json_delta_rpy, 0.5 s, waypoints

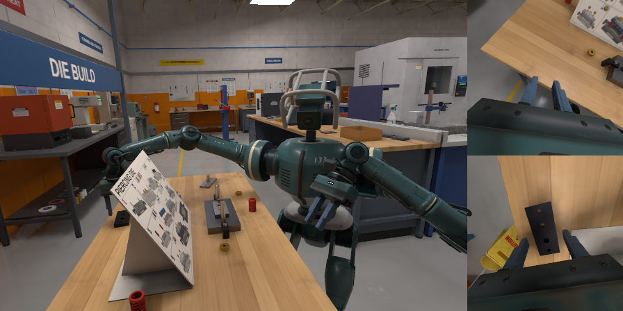R 505 -566 41, -1 0 -100, -77 64 1, 68. L 408 122 117, 56 -33 -76, -51 -86 -1, 29. Base. Camera 1029 275 445, -82 -52 -23, -53 85 -4

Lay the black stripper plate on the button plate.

{"right": {"position": {"x": -1.8, "y": -2.6, "z": -27.4}, "rotation": {"roll": 0.0, "pitch": 0.0, "yaw": -0.7}}, "left": {"position": {"x": 0.1, "y": -0.1, "z": 0.0}}}
